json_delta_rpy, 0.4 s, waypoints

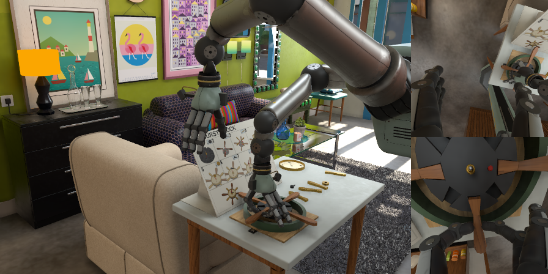R 428 149 46, -10 9 -99, -99 8 10, 11, tips 0 -18 129, 23 91 138, 0 11 131, -23 91 138. L 478 366 350, 0 0 -100, 9 -100 0, 126, tips 0 76 145, 23 -74 147, 0 -74 147, -23 -74 147. Base. Camera -109 1091 640, 61 -74 -29, -77 -64 1

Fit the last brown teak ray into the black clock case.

{"right": {"position": {"x": 1.1, "y": -0.1, "z": -4.4}, "rotation": {"roll": 1.3, "pitch": -0.1, "yaw": 0.0}, "grip": 0.00, "thumb": {"thumb_x": 0.0, "thumb_y": 2.4, "thumb_z": -0.9}, "index": {"index_x": 0.0, "index_y": -0.1, "index_z": 0.1}, "middle": {"middle_x": 0.0, "middle_y": -3.7, "middle_z": -1.7}, "ring": {"ring_x": 0.0, "ring_y": -0.1, "ring_z": 0.1}}, "left": {"position": {"x": 0.2, "y": -0.6, "z": 0.2}}, "base": {"forward": -0.1, "left": 0.0, "turn_left": 0.0}}
